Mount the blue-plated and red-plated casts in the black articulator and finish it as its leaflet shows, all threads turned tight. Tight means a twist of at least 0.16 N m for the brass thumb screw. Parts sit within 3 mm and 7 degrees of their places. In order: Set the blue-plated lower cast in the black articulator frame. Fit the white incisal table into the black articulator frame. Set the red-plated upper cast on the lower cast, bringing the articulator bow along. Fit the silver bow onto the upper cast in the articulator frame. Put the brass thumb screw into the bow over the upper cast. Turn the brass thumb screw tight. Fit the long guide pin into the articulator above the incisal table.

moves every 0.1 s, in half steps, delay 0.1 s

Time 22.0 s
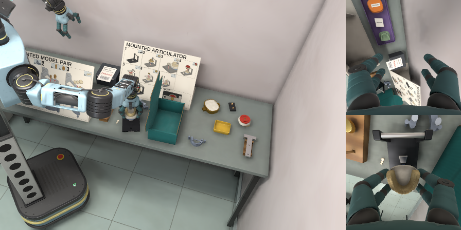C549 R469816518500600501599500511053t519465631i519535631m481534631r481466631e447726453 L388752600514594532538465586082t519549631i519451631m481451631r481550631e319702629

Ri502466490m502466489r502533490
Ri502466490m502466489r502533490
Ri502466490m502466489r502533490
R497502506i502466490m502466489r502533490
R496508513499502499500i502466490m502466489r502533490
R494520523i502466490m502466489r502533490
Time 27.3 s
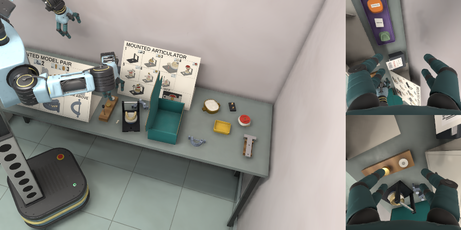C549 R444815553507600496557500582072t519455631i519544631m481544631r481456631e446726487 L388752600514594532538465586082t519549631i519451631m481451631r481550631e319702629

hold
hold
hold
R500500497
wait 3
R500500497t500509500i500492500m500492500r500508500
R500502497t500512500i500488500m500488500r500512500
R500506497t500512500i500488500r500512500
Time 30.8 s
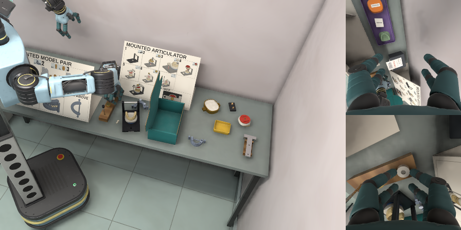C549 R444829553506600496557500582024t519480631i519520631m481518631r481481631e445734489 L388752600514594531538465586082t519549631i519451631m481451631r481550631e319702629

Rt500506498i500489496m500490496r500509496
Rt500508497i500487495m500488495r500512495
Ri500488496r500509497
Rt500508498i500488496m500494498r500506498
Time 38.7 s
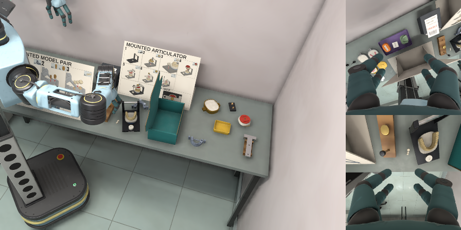C549 R444801513500600497597499477046t519469631i519531631m481531631r481469631e444720443 L376743604504600497580495440082t519549631i519451631m481451631r481550631e305710631

R399434524504454501500 L483508503503522503500
R411442521503460503500
R426452517503468503500 L494502500
R446466511500478503500
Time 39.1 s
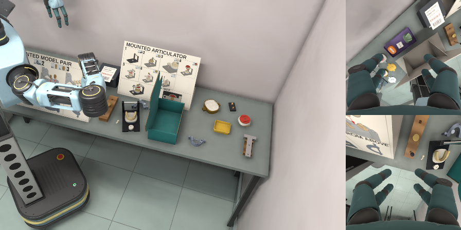C549 R424787518502600499600498509046t519469631i519531631m481531631r481469631e445715448 L373744605500600500563500423082t519549631i519451631m481451631r481550631e304711631

R465478507500486503500
R480488503500492503500
hold
hold
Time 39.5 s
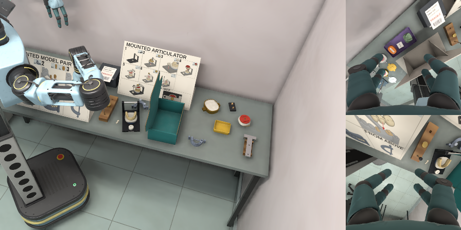C549 R416782520501600499598499520046t519469631i519531631m481531631r481469631e445712452 L373744605500600500563500423082t519549631i519451631m481451631r481550631e304711631

hold
hold
hold
R500500497
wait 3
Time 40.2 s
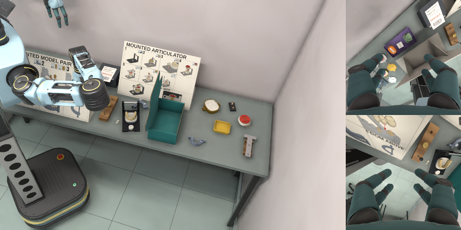C549 R416782520500600500598500521046t519469631i519531631m481531631r481469631e445712451 L373744605500600500563500423082t519549631i519451631m481451631r481550631e304711631

hold
R499500499 B501497499
B504491497
B507484495
B510477493
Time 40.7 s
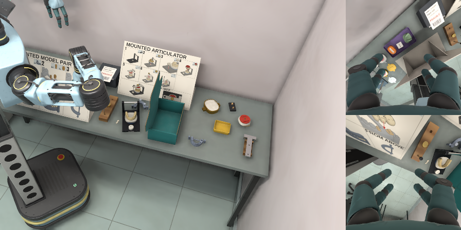C549 R416782520500600499598500520046t519469631i519531631m481531631r481469631e446712450 L373744605500600500563499422082t519549631i519451631m481451631r481550631e306711630

B513471491
B515465489
B517459487
L497498497 B519454486
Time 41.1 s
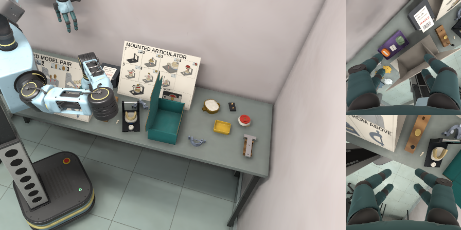C549 R427782511500600500598500518046t519469631i519531631m481531631r481469631e456712439 L386744597500600500561500421082t519549631i519451631m481451631r481550631e321711624

B521450484
B523446483
B524443482
B525440481
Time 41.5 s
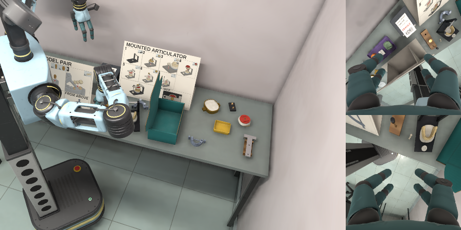C549 R449782492500600499599500513046t519469631i519531631m481531631r481469631e472712420 L412744580500600500557500418082t519549631i519451631m481451631r481550631e346711611

B526437480
B527435479
B528434479
B528434480
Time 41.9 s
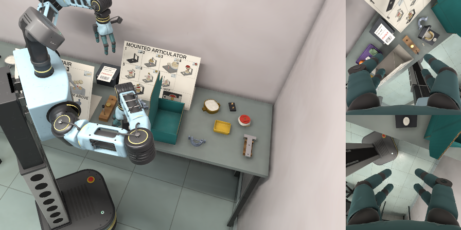C549 R472782468500600499600500507046t519469631i519531631m481531631r481469631e492712395 L441744558500600500552500415082t519549631i519451631m481451631r481550631e377711593

B527435480
B526436480
B526438480
B525441481
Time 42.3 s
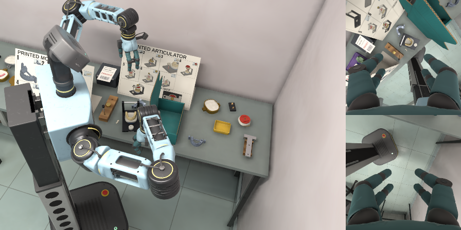C549 R496782441500600500600500500046t519469631i519531631m481531631r481469631e510712368 L470744533500600500547500411082t519549631i519451631m481451631r481550631e408711572

B524444482
B522447483
B520451485
B518456486
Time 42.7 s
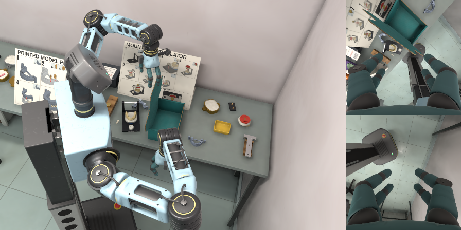C549 R515782417500600500600500495046t519469631i519531631m481531631r481469631e525712343 L494744510500600500541500409082t519549631i519451631m481451631r481550631e434711553

B517462488
B514468490
B511473492
B509479493
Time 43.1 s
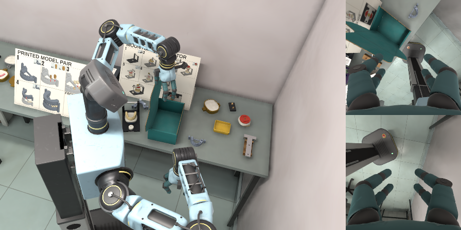C549 R526782401500600500600500491046t519469631i519531631m481531631r481469631e534712325 L509744495500600500538500408082t519549631i519451631m481451631r481550631e451711538

B506486495
B503493498
B503499499
B509503498
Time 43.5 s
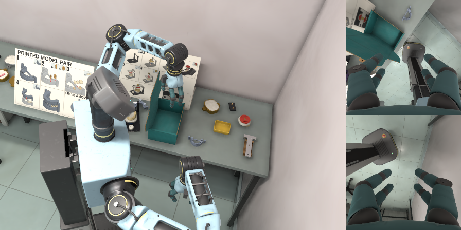C549 R531782392500600500599500490046t519469631i519531631m481531631r481469631e537712318 L516744486500600500537500407082t519549631i519451631m481451631r481550631e458711533

B517505495
R505502503500500500500 B526507493
B535509491
B542511488
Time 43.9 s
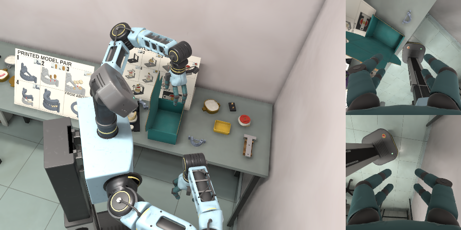C549 R534782395500600500599499488046t519469631i519531631m481531631r481469631e542712321 L520744489500600500536500407082t519549631i519451631m481451631r481550631e466711536

B547512486
B551513486
B554514486
B555515485
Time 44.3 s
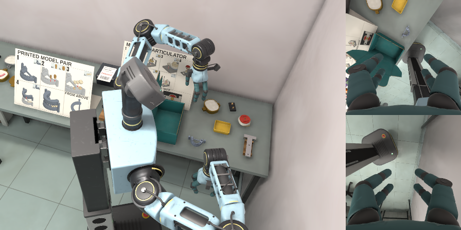C549 R555782403500600500599500484046t519469631i519531631m481531631r481469631e557712328 L544744498500600500532500405082t519549631i519451631m481451631r481550631e489711546

B554514484
B552513485
B549513487
R495498496 B543512488
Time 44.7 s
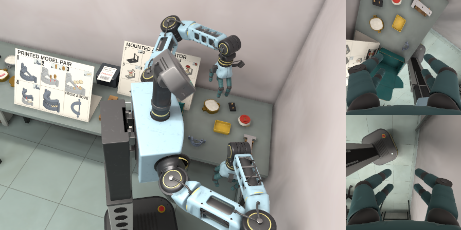C549 R576782410500600500598500480046t519469631i519531631m481531631r481469631e575712335 L570744506500600500527500404082t519549631i519451631m481451631r481550631e517711556

B537510490
B529508492
B521505494
B512503496
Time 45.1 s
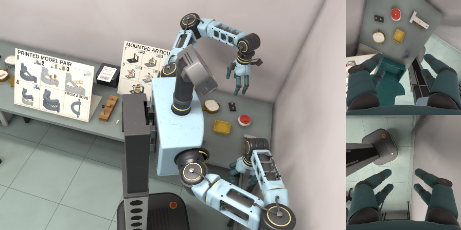C549 R590782415500600500597500477046t519469631i519531631m481531631r481469631e587712340 L587744510500600500524500403082t519549631i519451631m481451631r481550631e536711563

hold
hold
hold
hold
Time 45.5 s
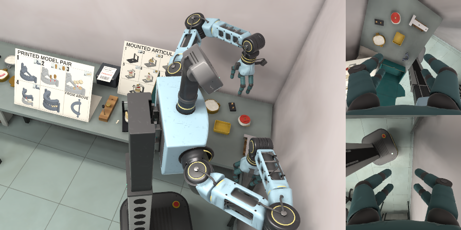C549 R594782415500600500597500476046t519469631i519531631m481531631r481469631e590712340 L591744511500600500523500403082t519549631i519451631m481451631r481550631e540711564

hold
R505510504
R505520510
R510534520
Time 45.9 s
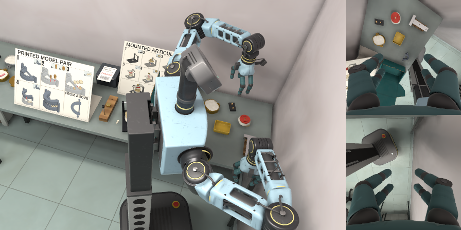C549 R594782416500600500597500476046t519469631i519531631m481531631r481469631e590712341 L591744511500600500523500403082t519549631i519451631m481451631r481550631e540711564

R518548532
R533562550
R547570565
R553568583
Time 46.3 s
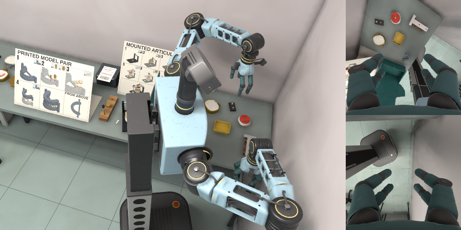C549 R597790421500600499597500476046t519469631i519531631m481531631r481469631e595715348 L591744511500600500524500403082t519549631i519451631m481451631r481550631e540711564

R558562595e545530605
R554552606
R550544615
R541538623503498497500
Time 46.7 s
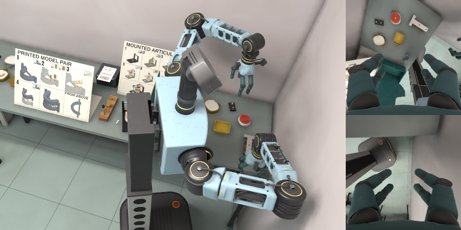C549 R608802437499600499597500476046t519469631i519531631m481531631r481469631e604721366 L591744511500600500523500403082t519549631i519451631m481451631r481550631e540711564

R536536627
R529534627e496542624
R525530621e486538624
R519526607e478532611
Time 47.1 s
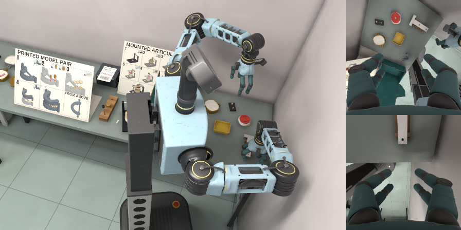C549 R615809460499600499597500477046t519469631i519531631m481531631r481469631e606729389 L591744511500600500523500403082t519549631i519451631m481451631r481550631e540711564

R515520588
R511514563
R507508541503500499500
R503504520
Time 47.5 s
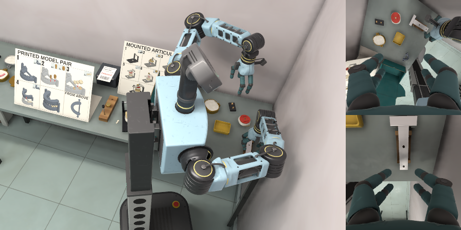C549 R618814477500600499597500477046t519469631i519531631m481531631r481469631e602734406 L591744511500600500523500403082t519549631i519451631m481451631r481550631e540711564

R500500506
hold
hold
hold
hold
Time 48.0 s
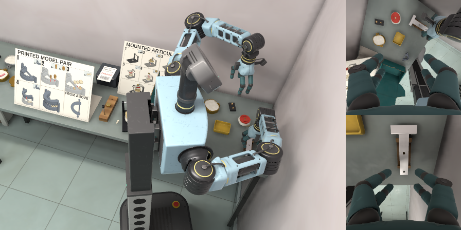C549 R619814480500600500597500477046t519469631i519531631m481531631r481469631e601735409 L591744511500600500524500403082t519549631i519451631m481451631r481550631e540711564

hold
hold
R499498496
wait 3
R499512497t500502500i500496500m500496500r500504500
R499526497t500511498i500483496m500483496r500517496
R497550497t500504500i500494499m500494499r500506499
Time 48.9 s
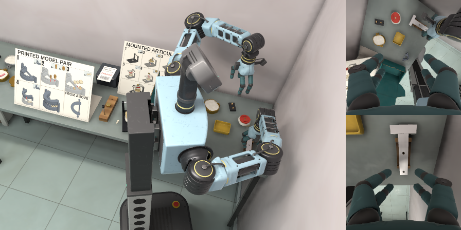C549 R619816479500600500597500477044t519469631i519530631m481530631r481471631e601736409 L591744511500600500523500403082t519549631i519451631m481451631r481550631e540711564

R499566496501498498500t500514497i500480494m500480494r500520494
R498570495t500497502i500507502m500507502r500493502
R498562495t500496501
R497542497i500512503
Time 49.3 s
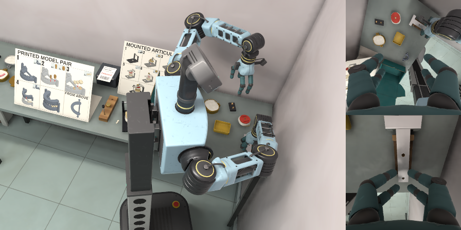C549 R619827479500600500597500478025t519478630i519519629m481519629r481482629e599742411 L591744511500600500524500403082t519549631i519451631m481451631r481550631e540711564

R498526499
hold
Rm500501500
hold
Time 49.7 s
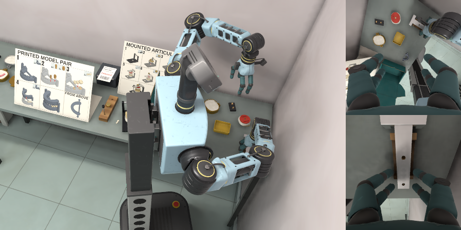C549 R619832479500600500597500478039t519472631i519528631m481528631r481472631e597746412 L591744511500600500523500403082t519549631i519451631m481451631r481550631e540711564

hold
Rt500511500i500488500m500488500r500512500
hold
Rt500511500i500489500m500488500r500511500
Rt500505498i500490497m500491497r500510497
Rt500514494i500477489m500478490r500523489
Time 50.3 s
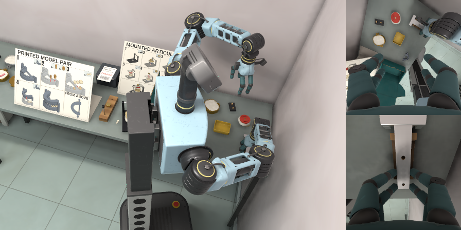C549 R619832479501600500597499478023t519480631i519520631m481520631r481480632e597746412 L591744511500600500523500403082t519549631i519451631m481451631r481550631e540711564

Rt500522488i500465479m500466480r500535479
R497498497t500524488i500464478m500464479r500536478 L501504498
R497494497t500523489 L504514501
R499484497 L512532508
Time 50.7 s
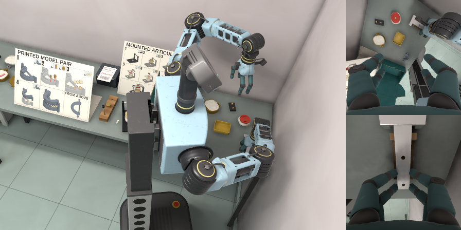C549 R619832479501600500597499478019t519482630i519518631m481518631r481483631e597746412 L591745511500600500523500403082t519549631i519451631m481451631r481550631e540711564

R499472497m500465479e508480494 L522552516
R499456497e513470494 L532576522
R498438495 L542598530
R494418494 L551614535
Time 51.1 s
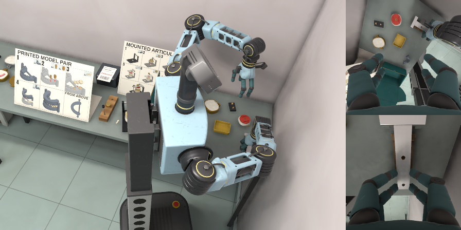C549 R619828479501600500597499478019t519483630i519518631m481518631r481483631e598743411 L595753514499600499523500403082t519549631i519451631m481451631r481550631e540714565

R489400488 L554624538
R483386481502498501500e522436461 L556628539
R478376473499496502500e520426456 L556628539e525526494
R473370467499496502500e514422454 L554626538
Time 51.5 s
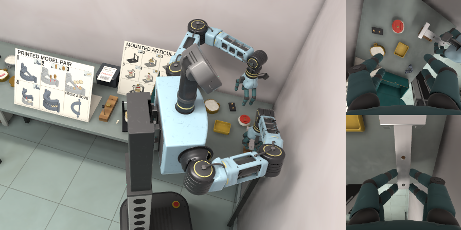C549 R618811478501600500598499478019t519483630i519518631m481518631r481483631e602733405 L605775521499600499524499403082t519549631i519451631m481451631r481550631e543721565

R470366464499496502500 L554624538
R468364463499496502500 L551614537
R468364463499494502500 L544600532503498497500
R468364463 L532576524
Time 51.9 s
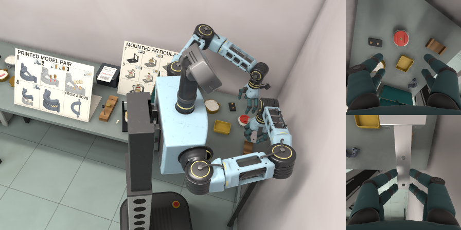C549 R613788472501600501598499480019t519483630i519518631m481518631r481483631e605719396 L615798528499600499524500403082t519549631i519451631m481451631r481550631e549725562

R469364461499496502500e490436462 L522552516
R469368455499496502500e487438459 L514530507
R473378446498494499500e486446455
R479396429e487458440
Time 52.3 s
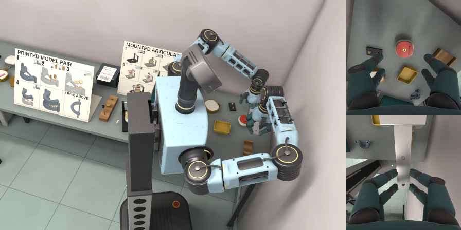C549 R608764465501600501599499483019t519483630i519518631m481518631r481483631e603708388 L620809532499600500524500403082t519549631i519451631m481451631r481550631e554729560

R485414412499496502500e487470423
R491434393499496502500e484482407
R499452379499494502500e479496391
R501474373e474508387
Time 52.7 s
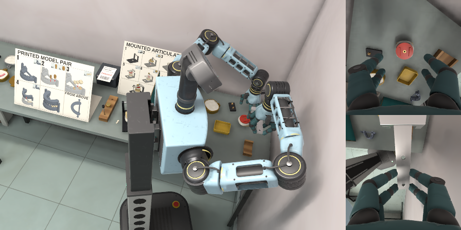C549 R605747451501600501599499486019t519483630i519518631m481518631r481483631e601701374 L621810532500600500524500403082t519549631i519451631m481451631r481550631e554729560

R497496376497496501500
R493522387497496501500
R488550402497494501500
R482580419
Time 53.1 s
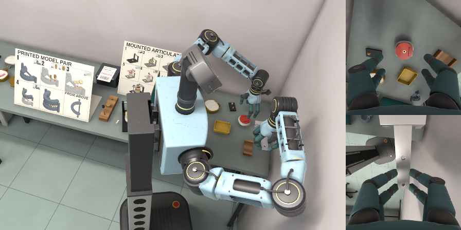C549 R605746429501600501599499489019t519483630i519518631m481518631r481483631e596704354 L621810532500600500524500403082t519549631i519451631m481451631r481550631e554729560

R477604433499494502500
R474620442
R473626446500496500500e469556449
R472626448500496500500e466550452
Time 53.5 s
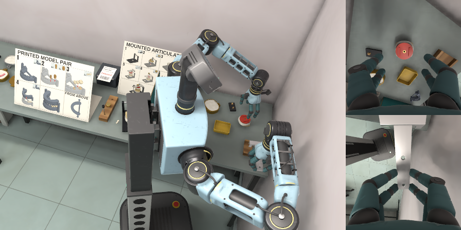C549 R602763416501600500600500492019t519483630i519518631m481518631r481483631e590714341 L621810532500600500524500403082t519549631i519451631m481451631r481550631e554729560

R471622449500494500500
R474610455
R477596462500496500500
R483572471
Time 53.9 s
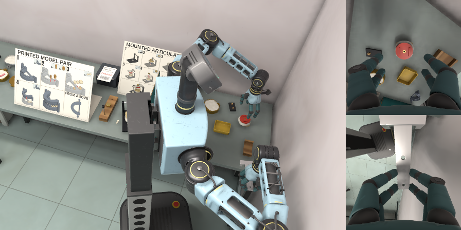C549 R598786407500600500600500495019t519483630i519518631m481518631r481483631e584723332 L621810532500600500524500403082t519549631i519451631m481451631r481550631e554729560

R488550479
R492528487t500521490i500464478m500464478
R494512494
hold
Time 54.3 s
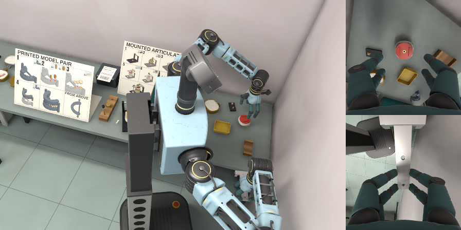C549 R596796403500600500600500496019t519483630i519518631m481518631r481483631e581728329 L621810532500600500524500403082t519549631i519451631m481451631r481550631e554729560

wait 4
R497498501
hold
hold
hold
L498510499t500496500i500504500m500504500r500495500
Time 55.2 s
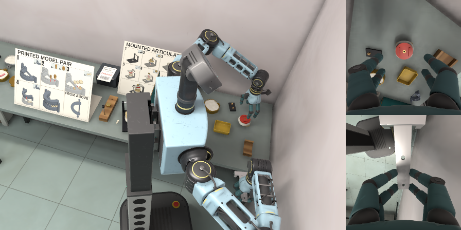C549 R595797403500600500600500496019t519482630i519518631m481518631r481483631e581728329 L621810532500600500524500403082t519549631i519451631m481451631r481550631e554729560

L501524498
L503546499498502499500
L504562499t500496500i500508500m500509500r500491500
L503574497t500500499i500501500m500501500r500498500
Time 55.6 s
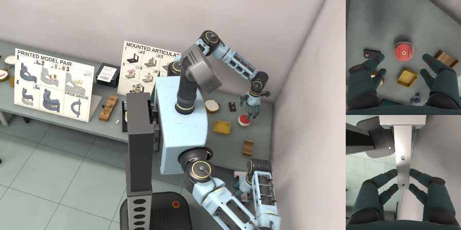C549 R595797403500600500600500496019t519482630i519518631m481518631r481483631e581728329 L621814532500600500524500403075t519546631i519454631m481454631r481546631e555731559

L501574498t500493500i500511500m500512500r500488500
L499564497t500501500i500497500m500497500r500503500
L498552499
L498536499
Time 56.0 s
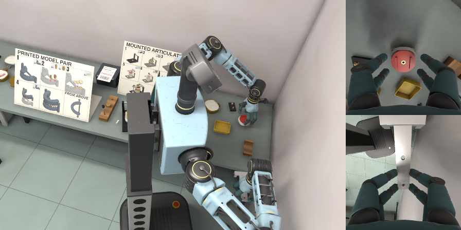C549 R595797403500600500600500496019t519482630i519518631m481518631r481483631e581728329 L622827531500600499524500403065t519542631i519461632m481461631r481538631e559736557

L498522499
hold
hold
hold
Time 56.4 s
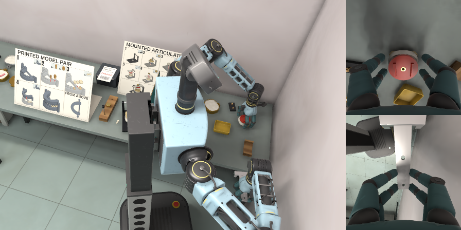C549 R595797403500600500600500496019t519482630i519518631m481518631r481483631e581728329 L622832531500600500524500403074t519545631i519455631m481455631r481544631e560738556

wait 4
L496496499
hold
hold
hold
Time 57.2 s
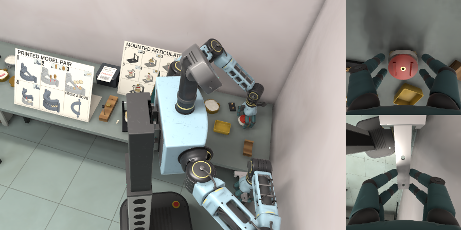C549 R595797403500600500600500496019t519482630i519518631m481518631r481483631e581728329 L622832531500600500524500403074t519545631i519455631m481455631r481544631e560738556

Lt500495500i500505500m500506500r500494500
Lt500489500i500511500m500512500r500488500
Lt500489500r500488500
Lt500490500i500511500m500510500r500495500
Lt500500499i500500499m500500499
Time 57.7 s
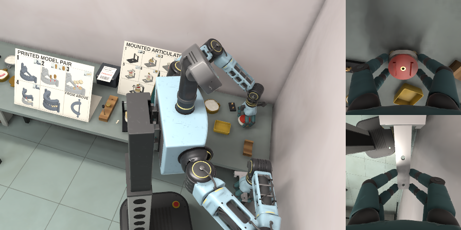C549 R595797403500600500600500496019t519482630i519518631m481518631r481483631e581728329 L622832531500600500524500403057t519536631i519463632m481463631r481536631e560738556

Lt500492498i500512498m500513498r500487498
Lt500484496i500525494m500525494r500474494
Lt500477494i500535490m500535489r500465489
Lt500478495
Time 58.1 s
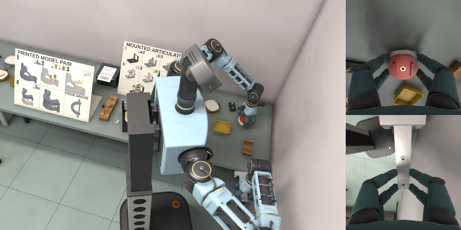C549 R595797403500600500600500496019t519482630i519518631m481518631r481483631e581728329 L622832531500600500524500403054t519534630i519464631m481465631r481534631e560738556

L498496499r500467490
L498490499m500534490r500468490
L498476499
L498462499e498478506
L498444499
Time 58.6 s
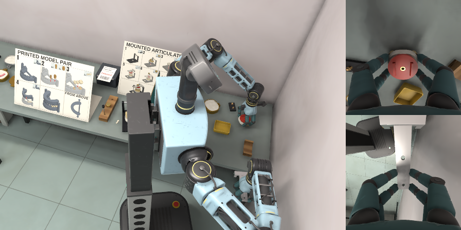C549 R595797403500600500600500496019t519482630i519518631m481518631r481483631e581728329 L622830531500600499524499403053t519534630i519464631m481465631r481533631e559738556

R498498499501500498500 L498426495500496500500
L497406484500488500500
Rt500521491i500464477 L494392475500476500500
R498500499 L491384459500464500500
